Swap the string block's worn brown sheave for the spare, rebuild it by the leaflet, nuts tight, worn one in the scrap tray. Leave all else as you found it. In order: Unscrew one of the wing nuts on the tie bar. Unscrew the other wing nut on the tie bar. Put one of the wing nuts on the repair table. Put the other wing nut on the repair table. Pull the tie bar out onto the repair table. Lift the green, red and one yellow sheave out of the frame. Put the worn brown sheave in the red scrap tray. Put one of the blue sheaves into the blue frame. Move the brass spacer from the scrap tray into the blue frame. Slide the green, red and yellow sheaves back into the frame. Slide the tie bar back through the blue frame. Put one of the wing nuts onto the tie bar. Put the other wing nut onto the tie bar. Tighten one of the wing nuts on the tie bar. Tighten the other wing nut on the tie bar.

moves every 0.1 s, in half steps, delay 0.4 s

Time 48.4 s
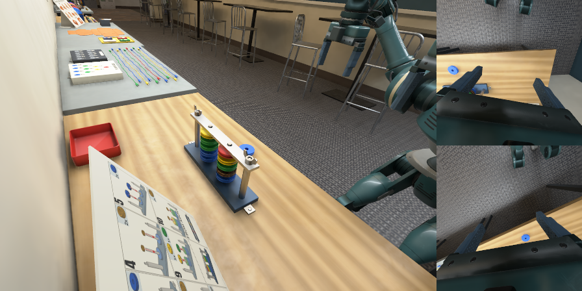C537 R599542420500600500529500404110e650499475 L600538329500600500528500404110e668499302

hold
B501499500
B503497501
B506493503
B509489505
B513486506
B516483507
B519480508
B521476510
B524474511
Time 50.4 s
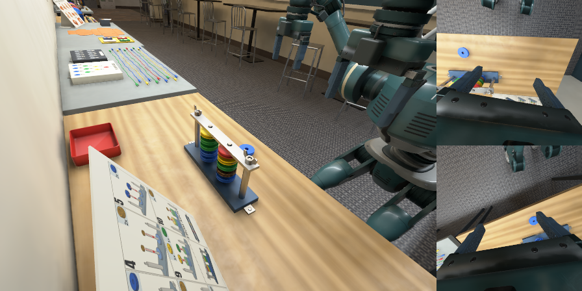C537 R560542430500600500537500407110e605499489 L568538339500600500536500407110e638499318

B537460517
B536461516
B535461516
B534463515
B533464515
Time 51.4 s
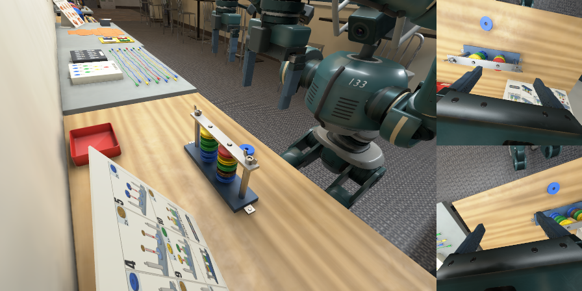C537 R508542438500600500548499412110e544499502 L527538348500600500547500411110e597499336

B520478509
B517481508
B514485506
B511488505
B508491504
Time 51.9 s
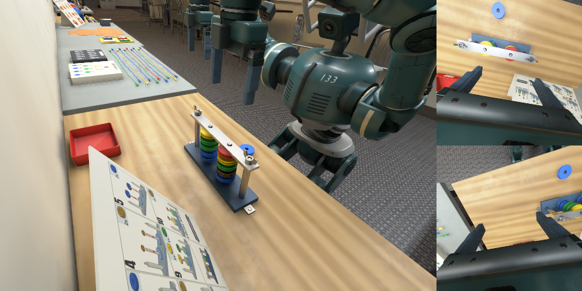C537 R486542439500600500552500415110e521499505 L509538351500600500551500414110e582499342

B504495502
hold
hold
hold
hold
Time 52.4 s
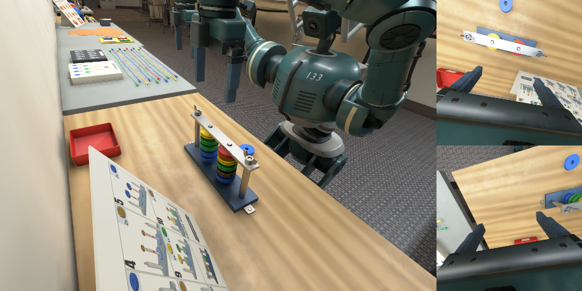C537 R476542440500600500554500416110e509499506 L501538352500600500553500415110e574499344

L514514491
L531530480
L553548463
L566562454
L573570449
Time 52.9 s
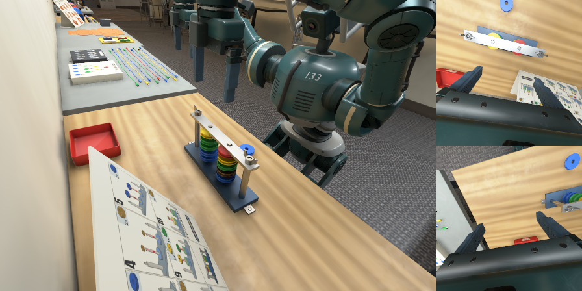C537 R475542440500600500554500416110e509499506 L501538352500600500553500415110e573499344

L572568452e571526433
L558554461e557526447
L541540472
L520520486
hold
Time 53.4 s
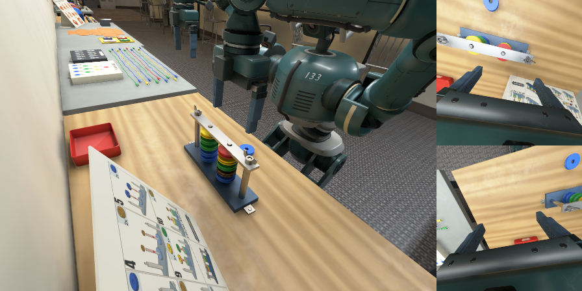C537 R475542440500600500554499416110e509500506 L514551342500600500553500415110e588501331

L500500500
hold
hold
R501500502
R498498507500502500500
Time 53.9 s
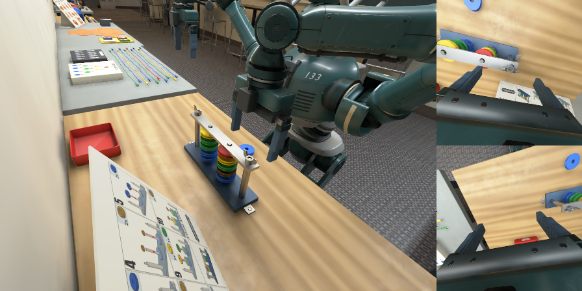C537 R475542440500600500554500416110e509499506 L523560336500600500553500415110e597505322

R497496514498506501500
R495494521496508501500
R496494529496510501500e514504525
R494494536496512501500e519504527
R494494541494516500500e519508534
R496496546494518500500e519514540
R496496553491518499500e522518543
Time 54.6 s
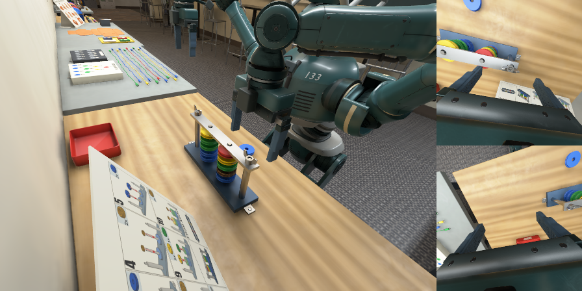C537 R475541442500600498551499414110e510500509 L523560336500600500553500415110e597505323

R499500554491520499500e524524547
R499502556489520498500e523530549
R501506555488520496500e521534552
R503512554487520494500e521540550
R506518551486520492500e521546550
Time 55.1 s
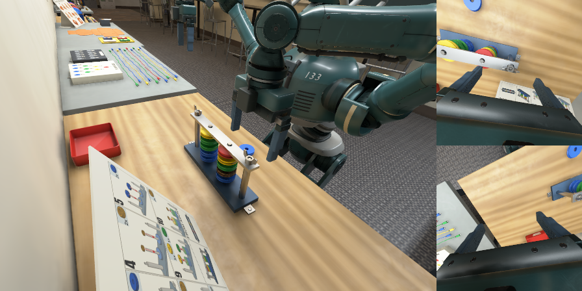C537 R473540454499600493538494408110e515503518 L523560336500600500553500415110e597505323

R509522546484518491500e517552547
R510526537484514491500e512558545
R510532528483512489500e506564540
R513536519482510487500e500568534
R514536508482506487500e493572528
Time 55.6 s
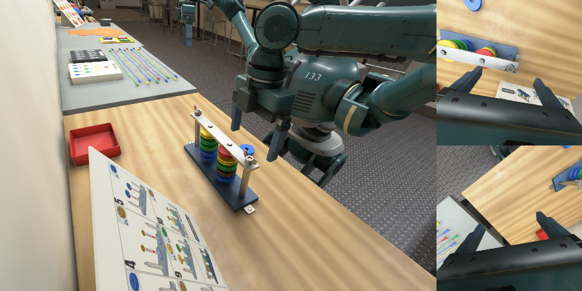C537 R474542468500598481520481404110e521513532 L523560336500600500553500415110e597505323

R516538496484502487500e488568519
R518536485486498486500e481568511
R520534473487496488500e473564502
R518530463489492489500e464564494
R522526456490488491500e456558486
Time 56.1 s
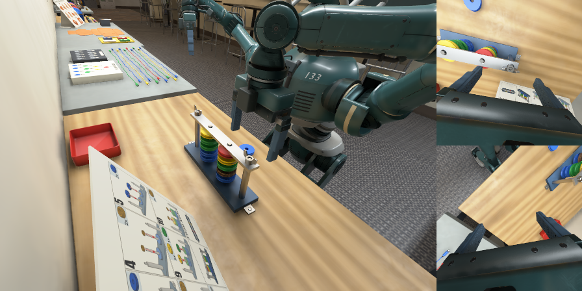C537 R477550475507593464507464407110e522531542 L523560336500600500553500415110e597505323

R524522450493486492500e452550480
R527516445495482493500e451542471
R530512442499480496500e446534465
R532508441502480499500e447522460 Le500496500
R535502444505480502500e450508457 Le501498502
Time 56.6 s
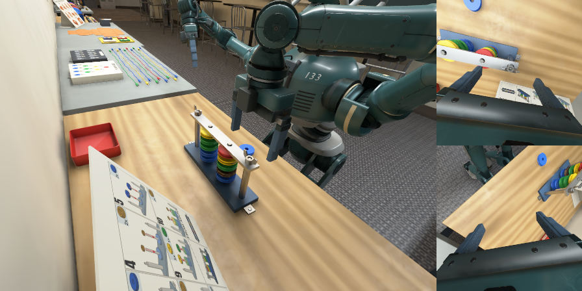C537 R482559468519587455507453412110e514548542 L523560336500600500553500415110e597505323

R535498446508480504500e451496454 Le501500504
R535498451509480507500e454490451
R533498458510482509500e459482453 Le501498502
R535496461513482512500e464474456
R532496467514484514500e468468454
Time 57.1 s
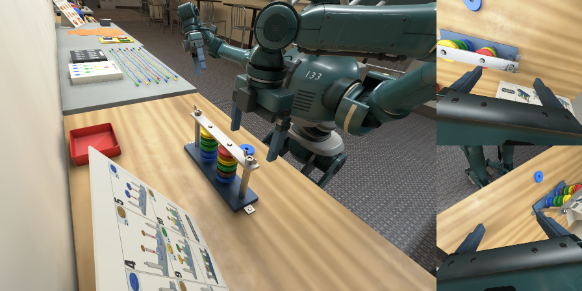C537 R489561453528587459521452414110e501555533 L523560336500600500553500415110e597504323

R530496472514486514500e475464460
R526498478516488515500e479458461
R523498483516490515500e484456463
R520498486514492516500e489458466
R517498489513494517500e494460472
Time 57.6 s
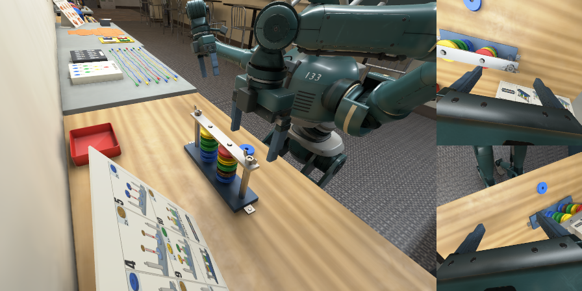C537 R499561442526593473539465415110e490550520 L523560336500600500553500415110e597504323

R514498493513494517500e497460475
R511498496512496515500e501462478
R509500497511498513500e500468483
R506500498509498512500e503470484
R504498499508498510500
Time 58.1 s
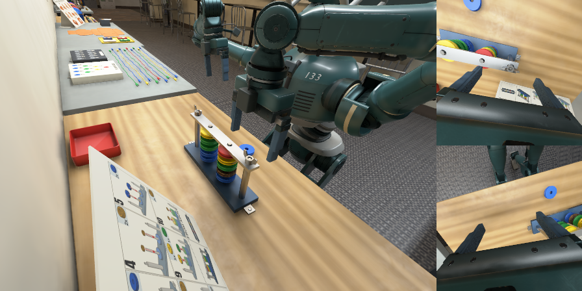C537 R504560438514598488550483415110e486539511 L523560336500600500553500415110e597504323

R504498500507500506500
R503500501504500505500e504486494
hold
R500500500
hold
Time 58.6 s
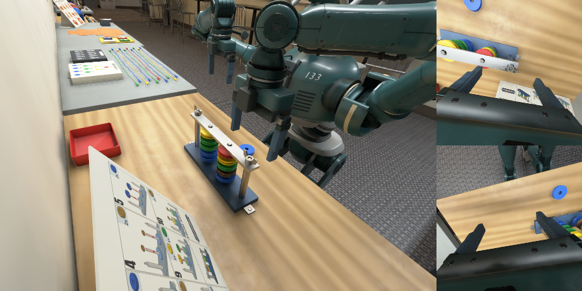C537 R507560437502600498553497415110e486530506 L523560336500600500553500415110e597504323

hold
R494500483
R487500464
R479500437
R473500421
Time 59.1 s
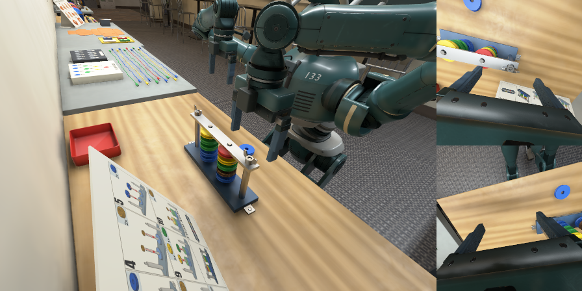C537 R507560437500600500553500415110e487528505 L523560336500600500553500415110e597504323

R468502407e486482418
R464502404e492482415
R464500403
R464500404499500503500
R467500406
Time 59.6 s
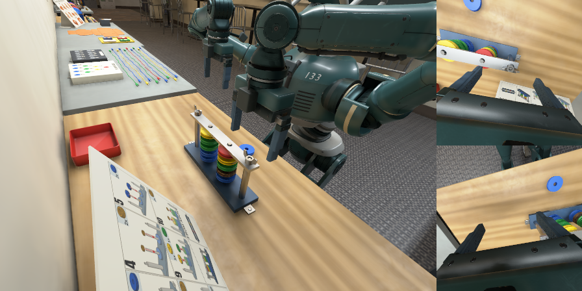C537 R502560423501600500553500415110e484526494 L523560336500600500553500415110e597504323

R469500411
R474500431
R482500451
R490500474
hold
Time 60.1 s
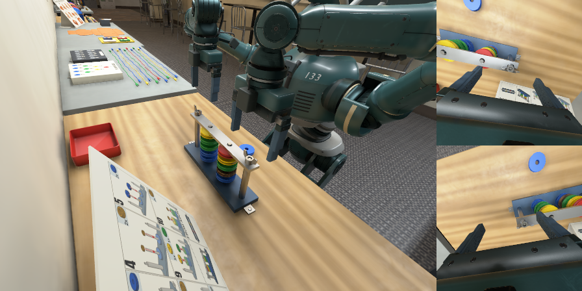C537 R493560398500600500553500415110e483524471 L523560336500600500553500415110e597504323

hold
hold
hold
hold
hold
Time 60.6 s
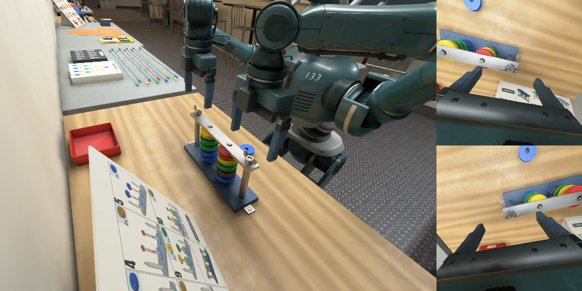C537 R490560389500600500553500415110e484524461 L523560336500600500553500415110e597504323

R495504498500500500460 L506506500500498500460
R489510493498500501460 L513512501500498500460
R486518490498500501460 L520518501500500500460
R484522491 L520520503500500500460e518518479
R486524492 L516524503501500502460e512526474
R492526495500500500460 L511528502500500500462e507524478
R497526499500500500460 L506528500e502516489
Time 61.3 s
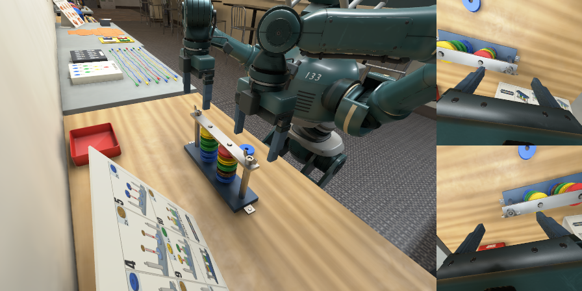C537 R489562388500600499553499415110e484524461 L525562336500600500554500416095e598504323

R498524501500500500460 L502526499e499510492
R500522500500500500463 L500524500e498508494
R503518503 L495518498e495506498
R526510518e499498520 L474510482e479506501
R547502534e497490533 L455502465e465508504
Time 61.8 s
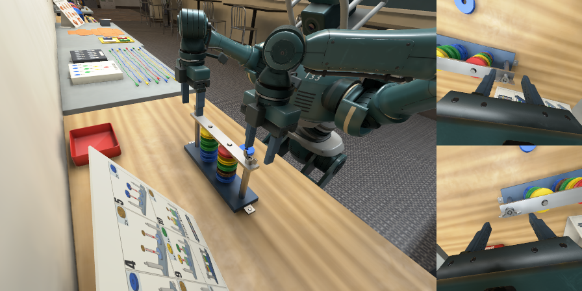C537 R486568387500600499553499415076e482528460 L528568337500600500554500416050e601509318

R540500538 L460502462e471508502
R519500534 L481500466
R494498536 L506500464
R480498539 L521500460
R473498529 L529500470500500500500e530520478
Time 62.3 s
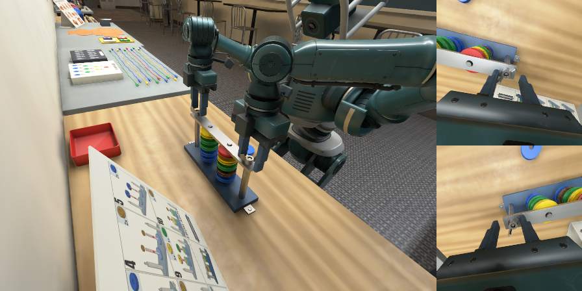C537 R492571391500600499553499415044e482528464 L522571332500600500553500415043e597511318

R467500514 L533500486e533520479
R455500489 L545500511
R446500471 L554500529
R459500464500500500500 L541498536
R481500466 L519498534
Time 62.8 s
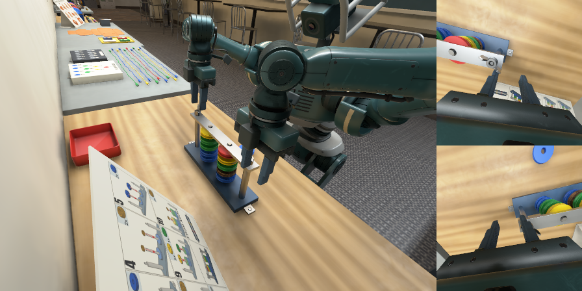C537 R489571399500600499553499415044e480529473 L525571324500600501553501415044e599514315

R506500464 L492500537
R521498460 L479500540
R527498471 L471500530
R533500486 L469500514
R547500510e502488512 L456500491e464494511
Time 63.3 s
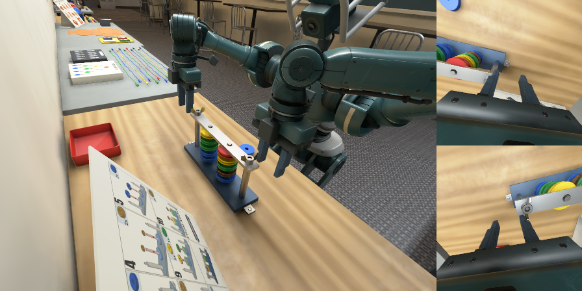C537 R480571393500600499553499415044e480530467 L534571330500600500554500416043e607516313

R555500528 L446498471e459498511
R541500536 L456500463
R519500534 L480500465
R494498536 L508500463
R480498539 L522500462
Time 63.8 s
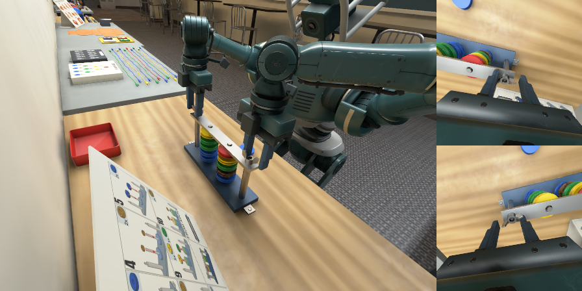C537 R489571389500600499553499415044e482529462 L525571334501600500553500415043e599514315

R471500530 L529500470
R469500514 L533500486
R455500489 L544500509
R446500471 L554500529e547496495
R457500465 L543500535e534492500
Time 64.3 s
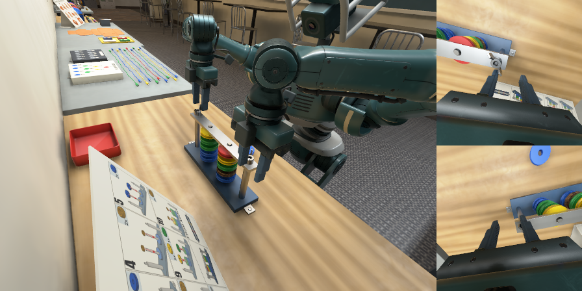C537 R491571399500600499553499415044e481528471 L524571325500600501553501415044e597516314

R479500467 L519500534
R506500464 L492498537
R521500460 L479498540
R529500470 L471498530
R533498486 L469500514
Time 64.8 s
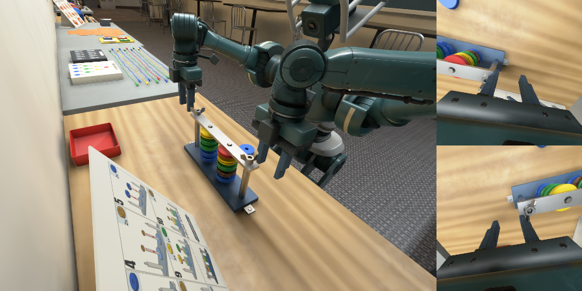C537 R480570394500600499553499415044e480530469 L534571329500600500554500416043e607516313

R545498511 L456500491
R554500529 L446500471e459500511
R541500536 L457500465
R519500534e499494530 L480500465
R496500536e497498537 L508500463
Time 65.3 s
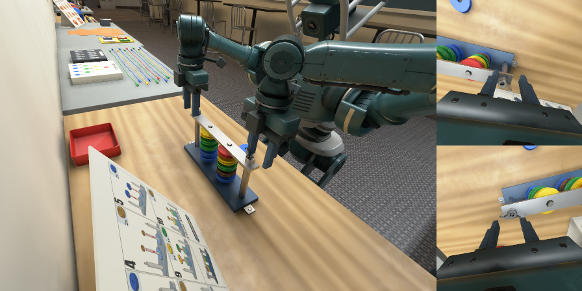C537 R486570388500600499553499415043e482529462 L528571336501600500553500415043e601514315

R480500539e496504540 L521500460
R471500530e495506534 L529500470
R467500514 L531500486
R455500489 L545500511
R446500471 L554498529
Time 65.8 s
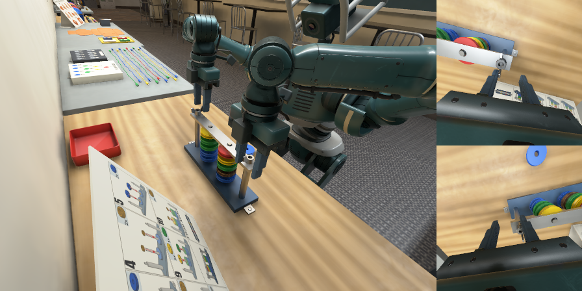C537 R492570396500600498553499415044e481528469 L522571327500600501553501415044e596515315

R460500466 L541498536
R481500466 L519498534
R506500464 L494500536
R520498461 L479500540e471484515
R527498471 L471500530e468484516
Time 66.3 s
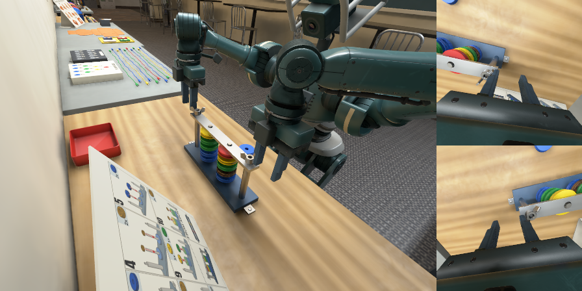C537 R482570396500600499553499415044e480530471 L533571328500600500554500416043e605516313

R533498486 L467500514
R546500509 L456500491
R555500528 L446500471
R543500535 L458500462
R519500534 L483500466
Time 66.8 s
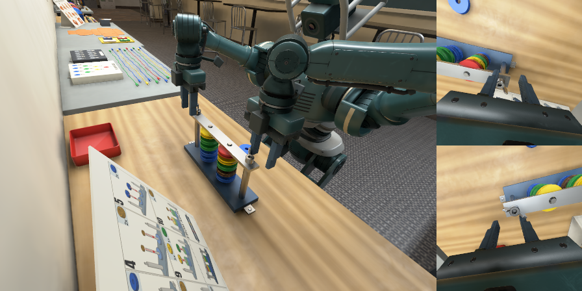C537 R484570388500600499553499415043e481529462 L530571336500600500553500416043e603513315

R494500536e497498537 L508500463
R479500540 L521500460
R471500530 L527500469
R467500514 L531500486e531498493
R454500491 L545500511e541494495
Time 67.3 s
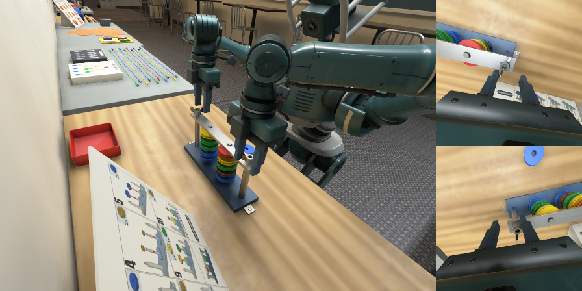C537 R493570394500600499553499415044e481528467 L521571329500600501553500415044e595515316

R445500472 L555500528e548496493
R459500464 L543500535
R481500466 L519498534
R506500464 L492498537
R520500461 L477498541
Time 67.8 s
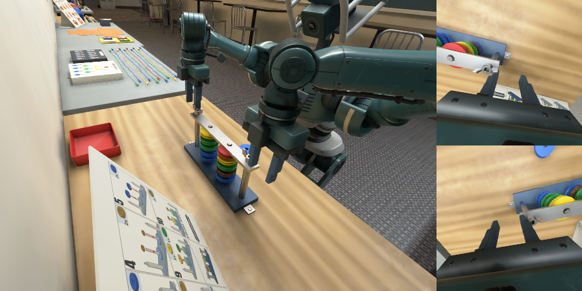C537 R484570398500600499554499416044e480529472 L530571326500600500554500416044e603515313

R529498468 L471498530
R533498486 L469500514
R547498510 L456500491
R552500525 L448500475e459500511
R529506510 L471506491
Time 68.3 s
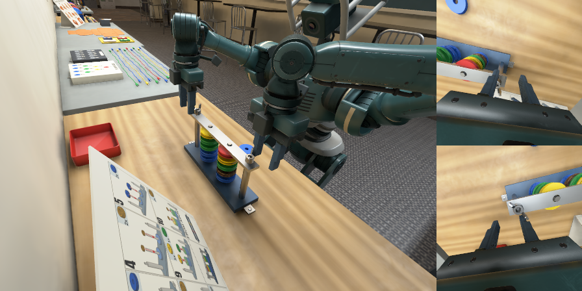C537 R483570389500600499553499415043e481529463 L531570335500600500553500416043e604514314

R499510485 L502510516
R490508480 L511508517
L505502507
hold
hold
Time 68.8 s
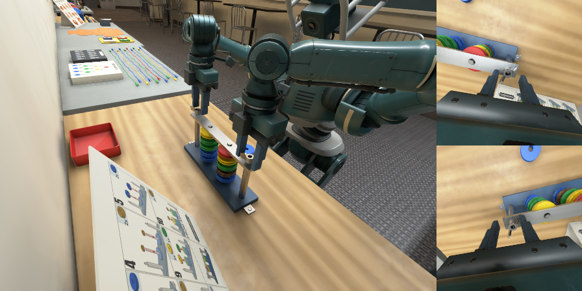C537 R492570390500600499553499415044e481528464 L523571334501600500553500415043e595513316

R498500501500500500460 L502500499500500500460
R498500501500500500460 L502500499500500500460
R500500500500500500460 L500500500500500500460
R500500500500500500467
hold
